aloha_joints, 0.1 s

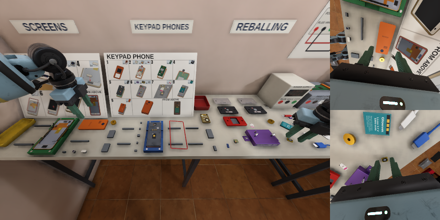R joints 129 81 -102 94 -89 86 -134, 458 -536 880, 1 0 -100, -55 -84 0, 28. L joints 126 55 -89 93 -86 96 -51, 545 337 951, 1 -1 -100, 100 0 1, 61. Torso joints 368. Base. Head 0 44. Camera 210 0 1273, 72 0 -69, 0 -100 0
[2.207, 0.952, -1.553, 1.621, -1.497, 1.671, -0.892, 0.56, 2.244, 1.417, -1.775, 1.646, -1.552, 1.509, -2.338, 0.25, 0.368, 0.000, 0.000, 0.000, -0.002, 0.768]

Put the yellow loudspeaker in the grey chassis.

[2.208, 0.952, -1.553, 1.621, -1.497, 1.671, -0.892, 0.56, 2.219, 1.414, -1.782, 1.643, -1.558, 1.475, -2.338, 0.25, 0.368, 0.000, 0.000, 0.000, -0.003, 0.768]
